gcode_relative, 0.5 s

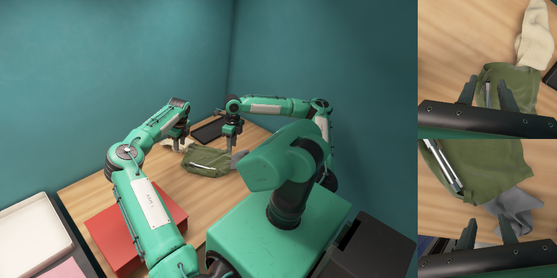R 482 -328 131, -14 4 -99, 29 -95 -8, 39. L 644 -149 133, 7 -3 -100, 32 -95 5, 38. Base. Camera -63 374 841, 56 -56 -61, -69 -72 3

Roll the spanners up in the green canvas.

T1 G91 G1 X-32.5 Y36.6 Z0.0 A-2.1 B-6.9 C13.9 S38.8
T2 G91 G1 X-5.9 Y9.5 Z0.7 A0.5 B3.4 C12.9 S40.8
